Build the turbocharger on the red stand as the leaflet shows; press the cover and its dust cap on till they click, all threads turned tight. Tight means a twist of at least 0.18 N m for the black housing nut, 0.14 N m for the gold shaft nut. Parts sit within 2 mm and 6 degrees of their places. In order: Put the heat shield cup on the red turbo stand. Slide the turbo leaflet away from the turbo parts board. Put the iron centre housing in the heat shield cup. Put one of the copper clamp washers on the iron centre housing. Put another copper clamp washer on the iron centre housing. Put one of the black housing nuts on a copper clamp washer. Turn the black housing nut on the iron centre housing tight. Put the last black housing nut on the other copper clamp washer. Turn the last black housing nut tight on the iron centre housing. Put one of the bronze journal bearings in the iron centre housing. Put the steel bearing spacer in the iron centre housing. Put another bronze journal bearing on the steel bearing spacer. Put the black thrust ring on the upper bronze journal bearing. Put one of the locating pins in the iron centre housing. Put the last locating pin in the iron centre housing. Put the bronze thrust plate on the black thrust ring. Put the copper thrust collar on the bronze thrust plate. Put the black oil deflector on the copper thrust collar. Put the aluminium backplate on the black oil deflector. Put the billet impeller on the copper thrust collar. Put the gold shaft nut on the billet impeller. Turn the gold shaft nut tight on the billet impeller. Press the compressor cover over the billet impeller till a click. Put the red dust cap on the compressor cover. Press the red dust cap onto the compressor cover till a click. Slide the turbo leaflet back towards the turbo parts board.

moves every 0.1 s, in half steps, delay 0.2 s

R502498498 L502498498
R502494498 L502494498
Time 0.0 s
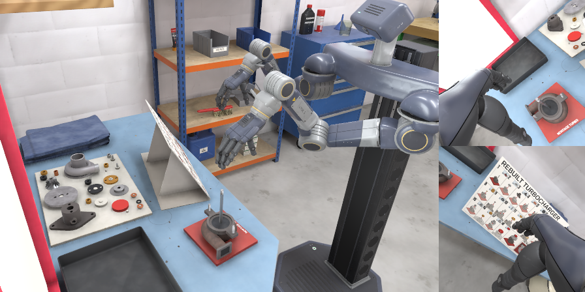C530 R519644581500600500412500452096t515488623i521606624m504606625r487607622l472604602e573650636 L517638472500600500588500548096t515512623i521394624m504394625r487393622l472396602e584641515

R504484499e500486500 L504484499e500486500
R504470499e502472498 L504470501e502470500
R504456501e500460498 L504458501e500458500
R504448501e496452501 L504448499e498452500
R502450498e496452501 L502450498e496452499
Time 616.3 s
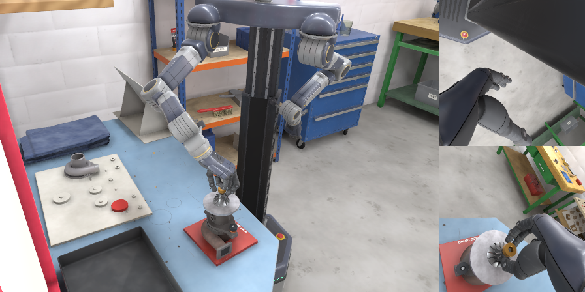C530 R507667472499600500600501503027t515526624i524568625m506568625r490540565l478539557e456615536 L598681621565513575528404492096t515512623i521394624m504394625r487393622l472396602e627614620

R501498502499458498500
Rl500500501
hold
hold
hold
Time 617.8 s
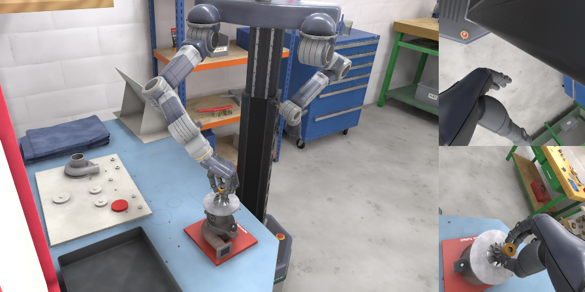C530 R506668472499600501597501475018t514531624i524565625m506563624r490540564l479539557e447621546 L598681621565513575528404492096t515512623i521394624m504394625r487393622l472396602e627614620

R502496503500592500500t504519493i499490497m499491496r500500497l500500498
R502496503498592501500t504518494i499491497m499492496r500500497l500500498
R503498500498592501500t505518494i498490497m500491497l500500498
R503498500498594501500r500501497l500501498
R503496500498598501500m500493498l500501498
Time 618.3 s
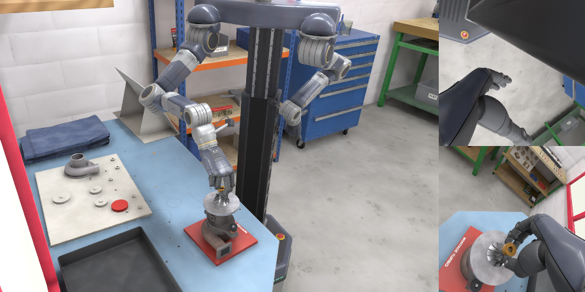C530 R506668472500600501542501409016t513532623i524564625m506562624r490540560l479540554e448632555 L597681621565513575528404492096t515512623i521394624m504394625r487393622l472396602e627614620

R502498499501600502500t504517495i499491498e562506462
R502498499501602502500t504515496i499492498m500494498r500501498l500501499
R502496499500596503500t504514496i499493498m500495498l500501499
R502498499500582503500t504513497i499495499m500496499r499501499
R502498499500558503500t504511497i500497499m500498499r499502499e548482464
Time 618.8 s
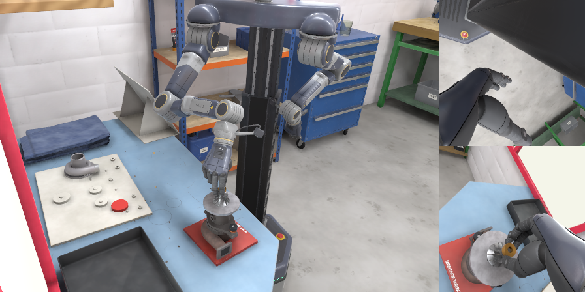C530 R506668472501600500452501412017t514530624i523563625m506561624r490541557l478541552e464635547 L598681621565514575528404493096t515512623i521394624m504394625r487393622l472396602e627614620

R502496499500528503500t504509498
Rt504507498i500498499m500499499
Rt504506499
Rr500500501l500499501
R500498497501498502500t502503500i500499500m500499500
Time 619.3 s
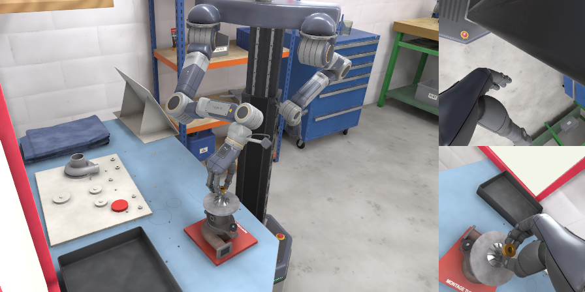C530 R507667472500600500425500434018t514530624i524564625m506562625r490543556l478542551e470633542 L598681621565514575529404493096t515512623i521394624m504394625r487393622l472396602e627614620

R500498497501494502500t500501500i500500501m500500501r500500499l500501500
R499498498501478502500t500499500i500502500m500502500r500500499l500501499
R500500500501452502500t501498500i500503500m500503500
R498500501500428500500t501498499
R498500504500412500500i500501500m500502500e432508543
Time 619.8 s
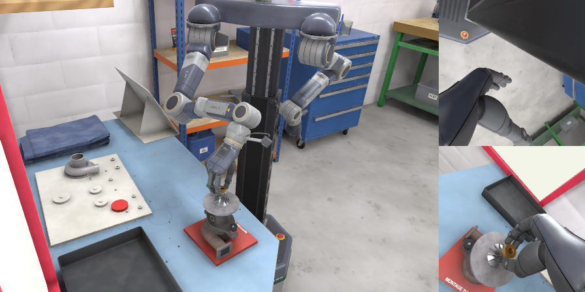C530 R507667472500600500439500421023t513527625i524565625m506564625r490543556l478542551e466634545 L598681621565514575529404492096t515512623i521394624m504394625r487393622l472396602e627614620

R498500504500402500500
R498498504500398500500
R500498503500402500500
R500498500500406500500m500501500r500498503l500500501e454470504
R500500500502408499500i500501500m500502500r500498506l501497504
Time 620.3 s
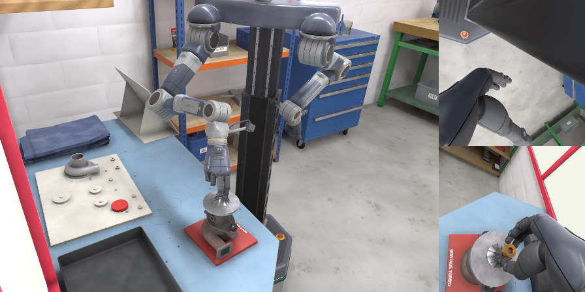C530 R507667472500600500524500403025t514526624i524566625m506566625r490543556l478542551e450634555 L598681621565513575528404493096t515512623i521394624m504394625r487393622l472396602e627614620

R498500501502408499500r500499505l501497506
R498500501500408500500t501500500r500500503l501499503
R500498500500406500500r500500502l500500502
R501498502500404500500r500500502l500500502
R503498500500402500500r500500502
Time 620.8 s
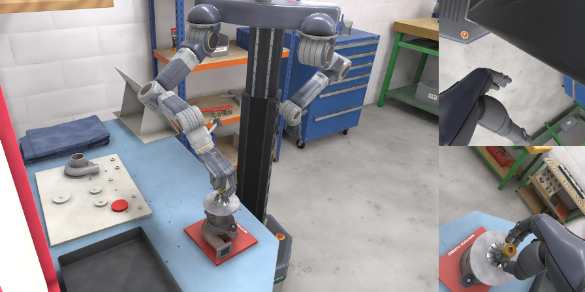C530 R506668472499600500590501457027t515526624i524567625m506568625r490541562l478540556e447624548 L598681621565513575528404493096t515512623i521394624m504394625r487393622l472396602e627614620

R503498500500402500500r500500502
R502498503499412498500r500500502l501500502
R502498503500428500500r500500502
R500498503500458500500
Rr500499501
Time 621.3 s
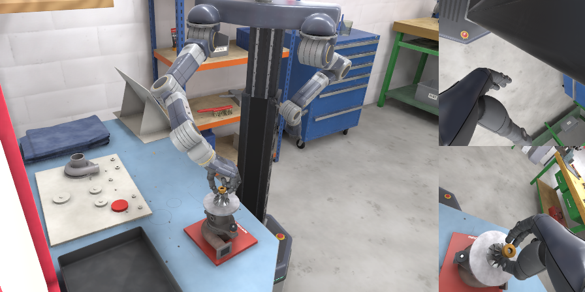C530 R507667472500600500592500539027t515526624i524567625m506568625r490541565l479539559e464611530 L598681621565513575529404492096t515512623i521394624m504394625r487393622l472396602e627614620

hold
hold
hold
R501500502500504500500t500503500i500497500m500496500
R501500502500510500500i500496500
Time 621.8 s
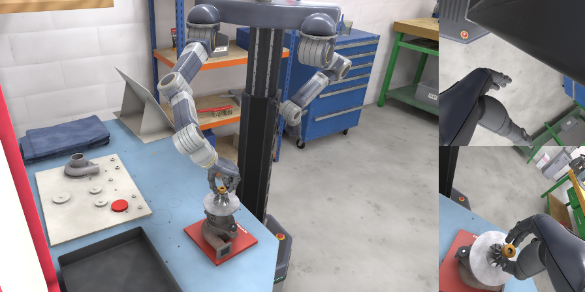C530 R507667472500600500590500544027t515525624i524567625m506568625r490540566l479539559e467610529 L598681621565513575528404492096t515512623i521394624m504394625r487393622l472396602e627614620

R498500501500534500500t500503500m500496500e457516522
R497500502500560500500t500507499m500498499r500500499
R496498505500582500500t502519494i499493497m500493496r500500497l500500498
R498498504498594501500t502520494i498491497
R501498504500598500500t503512497i498493498m500496499r500500497l501500497
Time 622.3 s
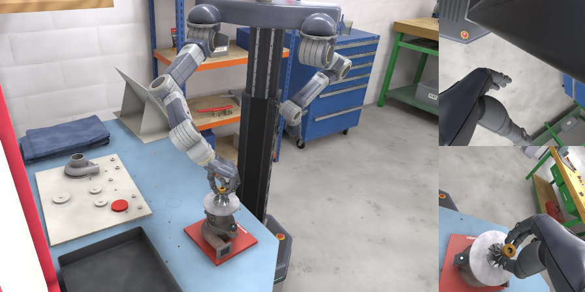C530 R507668472499600500600501503018t514530624i524564625m506562624r490540565l479539559e454617538 L598681621565514575529404492096t515512623i521394624m504394625r487393622l472396602e627614620

R502496503499596498500t504517495i498488497m500492498r500500497
R502496503499594498500t505519493i498487496m500491497l501501498e486546552
R502498503500592500500t505521493m500490496r500500497l500500498
R501498502500594500500i498487496l500500498
R501496502498594501500t505519494i499488496m499491497r500501497l500500498
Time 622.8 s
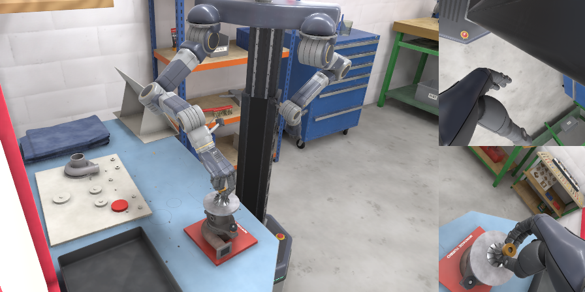C530 R506668472500600501564500423016t514531623i523564625m506562624r490540561l479540555e446630554 L598681621565513575528404492096t515512623i521394624m504394625r487393622l472396602e627614620

R502498503500596503500t504517495i499489497m499493498l500501498
R503498500501600502500t504514496i499492498m500494498r500501498l500501498
R503498500501602502500t504512497i498493498m500496498r500501498l500501498
R501498502500602503500t504510498i499494499m500497499e569494452
R500498500500594503500t504508498i499496499m500498499r500501499l500501499
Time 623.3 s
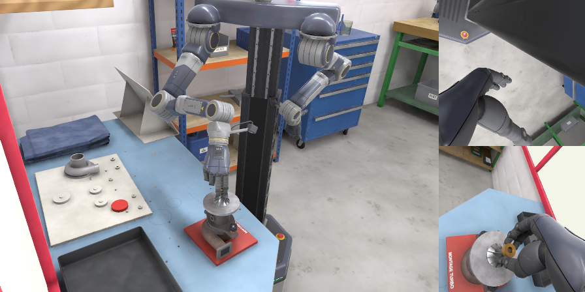C530 R506668472501600501476501403017t514530624i524563625m506561624r490541557l478541552e458636552 L598681621565514575528404493096t515512623i521394624m504394625r487393622l472396602e627614620

R502498499500580503500t504506499i499496499m500499500r499502499
R500498500500554503500t504505499i499497499r499501500l500500501
R500496500501524502500t504504499i499498499m500501500r500500502l501499502
Rt503504499i500499499r500499503l501499503
R500498500t502503499r500499504l501499503
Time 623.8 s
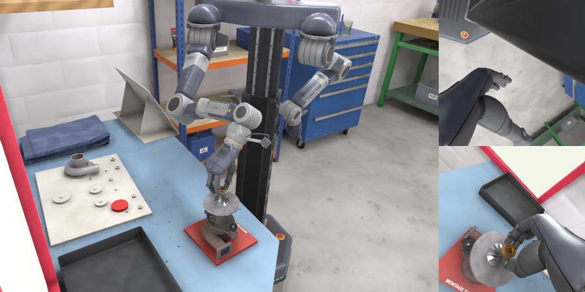C530 R506667472500600500425500433019t514529624i523563625m506562625r490542557l478541552e471634543 L598681621565514575529404492096t515512623i521394624m504394625r487393622l472396602e627614620

Rt502506499i500498500m500499500r500500502
R501498502501498502500t501503500i500499500r500501500l500499500
R500498500501494502500t501500500i499500500m500501500r500500498l500500498
R500500500501476502500t500498500i500502500m500502500r500500498
R500500503501450502500t500497500i500503500m500503500l500501499e458506521
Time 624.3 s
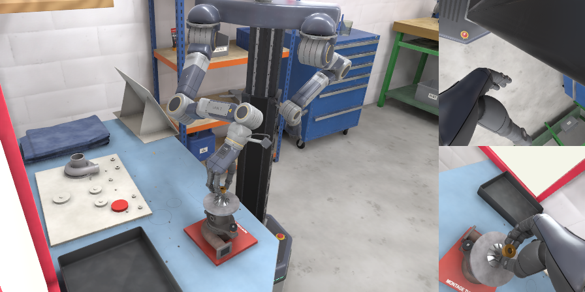C530 R507667472500600500426500432020t514528625i523563625m506562625r490542559l478540554e471634543 L598681621565514575529404493096t515512623i521394624m504394625r487393622l472396602e627614620

R500500503500426500500i500503500m500503500
R498500504500410500500
R499498506500402500500i500501500m500502500r500499503l500500502e435504543
R501498504502400499500t501500500i500501500m500502500r500499504l500500503
R500500503502402499500t501501500l501498505
